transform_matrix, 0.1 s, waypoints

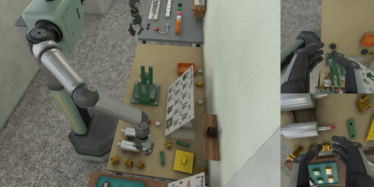R 553 -440 111, 0 -1 -100, 100 -9 0, 25, tips 0 -23 145, 23 20 146, 0 20 146, -23 20 146. L 391 367 324, 0 -1 -100, 100 0 0, 20, tips 0 20 145, 23 -18 147, 0 -18 147, -23 -18 147. Base. Camera 665 -938 1277, -13 61 -78, 99 15 -5
right matrix: 0.089 0.996 -0.003 0.553 0.996 -0.089 -0.011 -0.440 -0.011 -0.002 -1.000 0.111; gripper: 0.025; thumb: 0.000 -0.023 0.145; index: 0.023 0.020 0.146; middle: 0.000 0.020 0.146; ring: -0.023 0.020 0.146
left matrix: -0.002 1.000 0.003 0.391 1.000 0.002 -0.010 0.367 -0.010 0.003 -1.000 0.324; gripper: 0.020; thumb: 0.000 0.020 0.145; index: 0.023 -0.018 0.147; middle: 0.000 -0.018 0.147; ring: -0.023 -0.018 0.147
base: 0.000 0.000 0.000

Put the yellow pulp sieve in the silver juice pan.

right matrix: 0.093 0.996 0.001 0.553 0.996 -0.093 -0.015 -0.440 -0.015 0.002 -1.000 0.111; gripper: 0.026; thumb: 0.000 -0.023 0.144; index: 0.023 0.021 0.146; middle: 0.000 0.021 0.146; ring: -0.023 0.021 0.146
left matrix: -0.002 1.000 0.013 0.391 1.000 0.003 -0.007 0.367 -0.007 0.013 -1.000 0.323; gripper: 0.021; ring: -0.023 -0.017 0.147
base: 0.020 0.000 0.000
